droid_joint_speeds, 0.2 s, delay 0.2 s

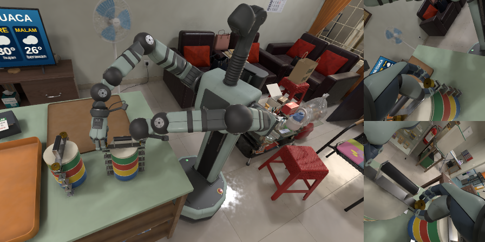R joints 132 26 33 82 16 -32 -62, 602 -159 212, -2 -1 -100, 68 74 -2, 23, tips 12 21 104, 20 58 105, 5 57 105, -8 35 48. L joints 122 0 51 69 10 -64 -99, 477 -82 212, 0 0 -100, 53 85 0, 23, tips 13 -22 104, 20 -58 105, 5 -57 105, -9 -35 47. Torso joints 680. Base. Camera 776 329 810, -59 -45 -67, -71 69 15

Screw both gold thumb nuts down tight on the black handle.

[-0.48, -0.30, -0.05, -1.04, -0.61, -1.35, -0.75, 0.65, 0.000, 0.000, 0.000, 0.000, 0.000, 0.000, 0.000, 0.000, 0.000, 0.000, -0.003, 0.008, 0.16, 0.27, 0.22, 0.74, 0.37, 1.25, 1.21, 0.64, 0.000, 0.000, 0.000, 0.000, 0.000, 0.000, 0.000, 0.000, 0.000, 0.000, 0.002, 0.018, 0.001, 0.000, 0.000, 0.00]
